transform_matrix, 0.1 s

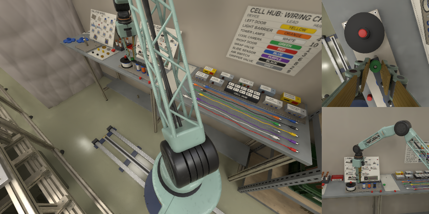R 763 -468 116, 0 0 -100, -46 -89 0, 28. Base. Camera 25 148 612, 37 -51 -77, -81 -59 0
matrix: 0.886 -0.464 0.000 0.763 -0.464 -0.886 -0.003 -0.468 0.001 0.003 -1.000 0.116; gripper: 0.028
base: 0.000 0.000 0.000

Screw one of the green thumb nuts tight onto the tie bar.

matrix: 0.665 -0.747 -0.001 0.763 -0.747 -0.665 -0.003 -0.468 0.001 0.003 -1.000 0.117; gripper: 0.000
